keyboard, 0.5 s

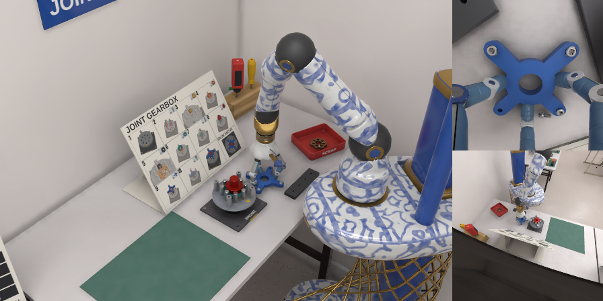R 117 1132 1303, 0 100 0, -99 0 12, 50, tips 0 -37 146, 38 22 146, -16 9 145. Base. Camera 1148, 0 62 78, 100 0 0

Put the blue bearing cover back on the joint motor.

> r13 x15 index 0 -1 0 middle 0 1 1
